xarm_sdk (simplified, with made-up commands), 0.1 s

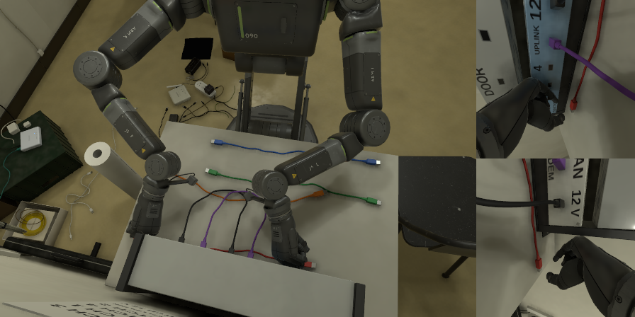R 638 -291 838, 26 -67 -70, 93 37 0, 15, tips 15 26 125, 15 68 125, 6 43 74, -10 40 66, -22 39 60. L 640 164 840, 17 70 -69, -97 23 0, 15, tips 15 -26 125, 15 -68 126, 7 -44 74, -10 -40 66, -21 -39 60. Camera 756 89 1653, -41 -15 -90, -17 98 -9
right.set_servo_cartesian([638.0, -291.4, 838.0, -179.7, 45.8, 111.9])
right.set_gripper_position(130)
right.move_thumb(15.1, 25.8, 124.6)
right.move_index(15.3, 67.9, 125.4)
right.move_middle(6.4, 43.2, 73.9)
right.move_ring(-9.9, 40.1, 66.1)
right.move_little(-21.6, 38.6, 59.6)
left.set_servo_cartesian([639.8, 163.8, 839.6, -179.7, 46.1, -103.0])
left.set_gripper_position(133)
left.move_thumb(15.1, -25.9, 124.5)
left.move_index(14.8, -68.1, 125.7)
left.move_middle(6.5, -43.8, 74.2)
left.move_ring(-9.8, -40.0, 65.9)
left.move_little(-21.2, -38.8, 59.7)

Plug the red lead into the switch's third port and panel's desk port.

right.set_servo_cartesian([647.2, -299.1, 810.4, -180.1, 46.0, 110.6])
right.set_gripper_position(133)
right.move_thumb(15.3, 25.9, 124.6)
right.move_index(15.1, 68.2, 125.5)
right.move_middle(6.3, 43.1, 74.0)
right.move_ring(-9.9, 40.2, 65.4)
right.move_little(-21.4, 38.6, 59.6)
left.set_servo_cartesian([645.6, 171.1, 811.3, -179.9, 46.1, -103.6])
left.set_gripper_position(131)
left.move_thumb(15.1, -25.3, 124.5)
left.move_index(14.8, -67.5, 125.7)
left.move_middle(6.5, -43.9, 74.4)
left.move_ring(-9.9, -40.3, 65.4)
left.move_little(-21.0, -38.8, 59.7)
